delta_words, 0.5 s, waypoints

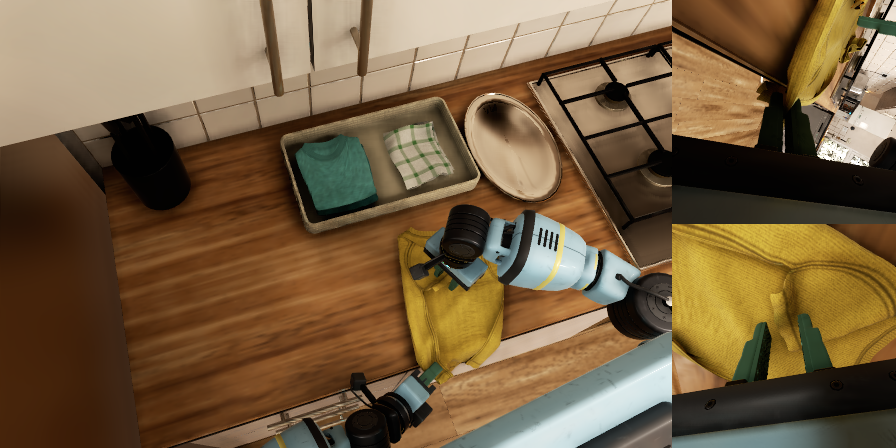R 229 999 345, 4 100 -4, -67 6 74, 28. L 191 1022 165, 64 49 59, 35 -87 33, 5. Base. Camera 1944, 0 91 42, 100 -1 0

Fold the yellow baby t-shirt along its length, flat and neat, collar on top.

R right 2 down 14 near 2 cw 1 L away 1 tipaway 0 close 2 B500500500
